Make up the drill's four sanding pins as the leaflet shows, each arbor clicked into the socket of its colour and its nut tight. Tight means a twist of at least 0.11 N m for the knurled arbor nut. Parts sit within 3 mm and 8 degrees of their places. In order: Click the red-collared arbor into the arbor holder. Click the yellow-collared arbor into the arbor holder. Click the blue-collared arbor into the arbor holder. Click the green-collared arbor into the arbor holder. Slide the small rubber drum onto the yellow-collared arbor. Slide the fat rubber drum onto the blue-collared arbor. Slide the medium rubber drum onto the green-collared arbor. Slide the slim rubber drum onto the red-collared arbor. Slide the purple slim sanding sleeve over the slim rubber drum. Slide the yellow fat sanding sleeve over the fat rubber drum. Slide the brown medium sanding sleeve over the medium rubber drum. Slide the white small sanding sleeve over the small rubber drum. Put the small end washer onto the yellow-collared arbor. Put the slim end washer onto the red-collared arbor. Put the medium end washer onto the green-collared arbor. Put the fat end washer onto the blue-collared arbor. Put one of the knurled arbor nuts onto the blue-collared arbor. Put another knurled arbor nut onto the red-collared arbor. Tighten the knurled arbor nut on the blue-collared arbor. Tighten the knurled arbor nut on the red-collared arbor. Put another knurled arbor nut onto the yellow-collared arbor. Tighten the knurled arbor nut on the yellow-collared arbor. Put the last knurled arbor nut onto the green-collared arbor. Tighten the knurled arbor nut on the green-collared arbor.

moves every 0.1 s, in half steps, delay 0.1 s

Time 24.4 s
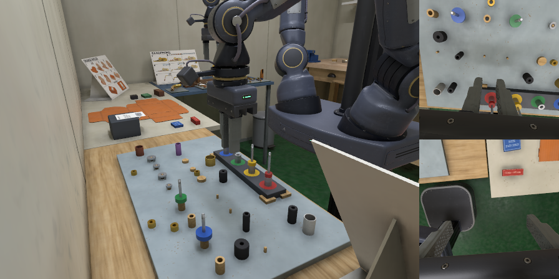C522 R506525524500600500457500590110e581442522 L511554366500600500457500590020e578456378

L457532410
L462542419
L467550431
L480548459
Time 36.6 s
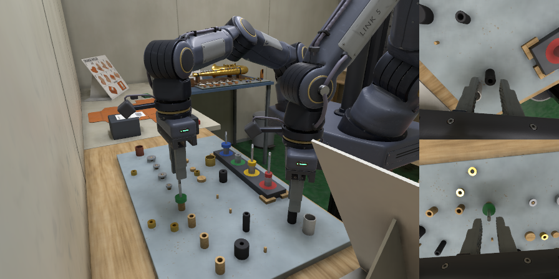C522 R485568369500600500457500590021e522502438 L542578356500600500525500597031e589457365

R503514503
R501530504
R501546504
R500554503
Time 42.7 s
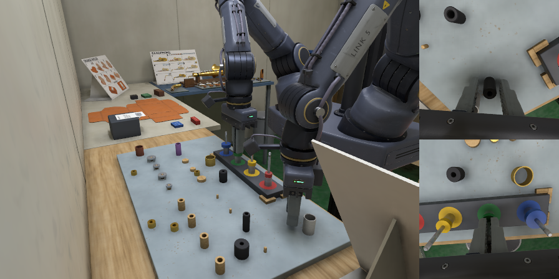C522 R521577416500600500457500590005e520466475 L542587356500600500525500597031e583461364

R501492502500500500530 L501498502500500500482
hold
hold
hold
L501500502
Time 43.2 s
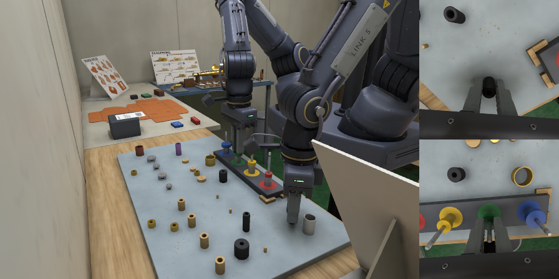C522 R521576416500600500457500590021e520466475 L542586356500600501525500597017e583461364

R501500502
R501496502 L501496502
R501476502 L501476502
R495450504 L501452504
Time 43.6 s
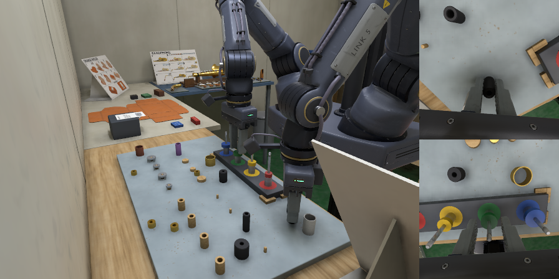C522 R521576416500600500457500590035e520466476 L542586356500600501525500597016e583461364

R477428510 L497426518
R455418515 L490412535
R430426520 L483414554
R412438526 L478422572
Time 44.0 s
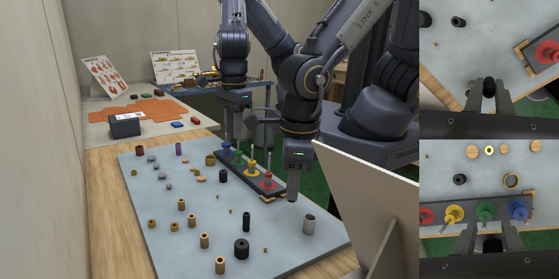C522 R516562418500600500457500590035e523461483 L541573359499600500525500597016e592454368

R401456530 L474438586
R397468531e475518527 L473450594
R393478532 L473462600
R393488532 L470474603500500500500
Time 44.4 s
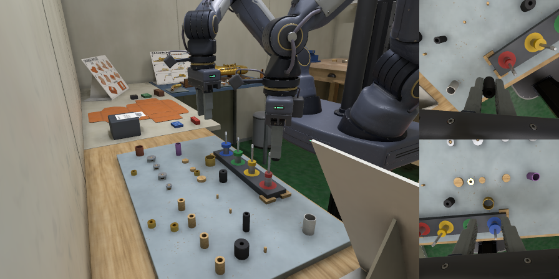C522 R495551423500600500457500590035e520462491 L536559377500600500525500597016e595449376

R397500531 L473490597
R407510527 L477502583
R430518520 L485518556
R458524513 L494528529
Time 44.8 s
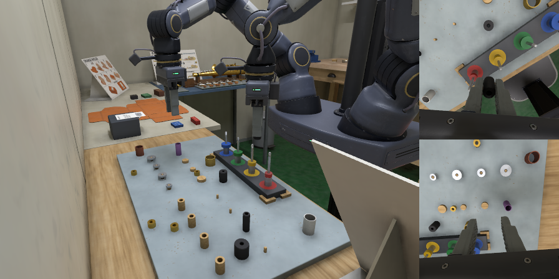C522 R473551429501600500457500590035e514468492 L529556397500600500525500597016e589448383

R481516506 L499520511
R496504501
hold
L503500500
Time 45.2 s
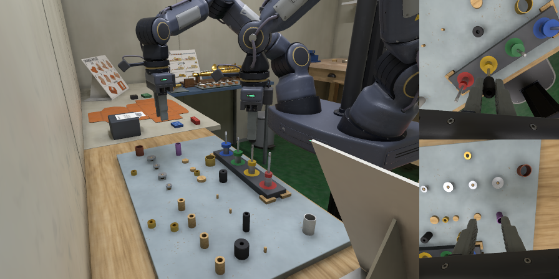C522 R467555431500600500457500590035e511472491 L528560401500600500525500597016e586450385

hold
hold
R504498499
hold
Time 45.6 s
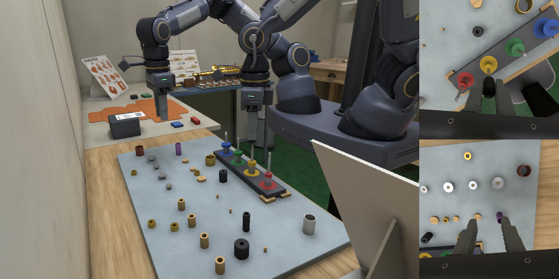C522 R467555431500600500457500590035e511472491 L528560401500600500525500597016e585450385

hold
hold
L503504497
L503510497
L502514499
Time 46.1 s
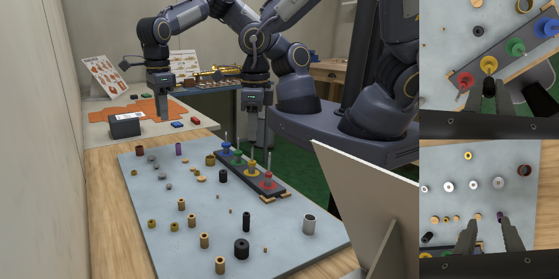C522 R467554431500600500457500590035e511471491 L528561400500600500525500597016e585450385

L500518500
L503530500
L503540500
L502544499
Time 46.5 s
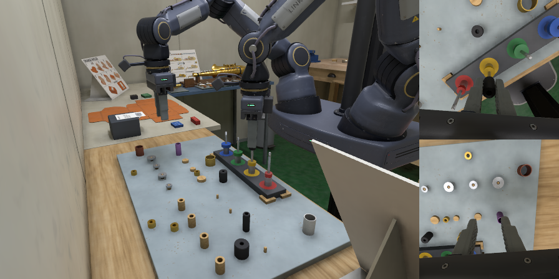C522 R467554431500600500457500590035e511471491 L528566401500600500525500597017e582451385

L502542499
L503528500
L503516500
L502506499
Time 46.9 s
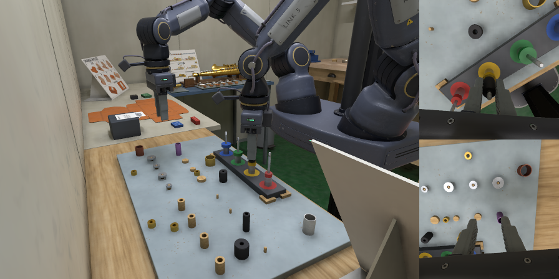C522 R467555431500600500457500590035e511471491 L528574401500600500525500597017e577454386

hold
hold
L502504499500500500522
hold
hold
